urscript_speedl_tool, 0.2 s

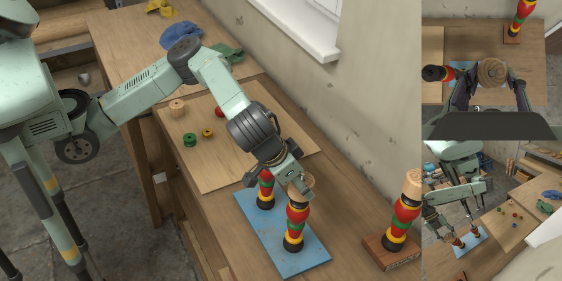R 157 697 595, 46 87 19, 38 0 -92, 54. Base. Camera 953, -4 68 73, 100 6 0

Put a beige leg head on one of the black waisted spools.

speedl(in_tool([-0.004, 0.001, 0.008, 0.00, 0.00, 0.00]), a=5)
rq_move(157)
set_base([0.000, 0.000, 0.00])
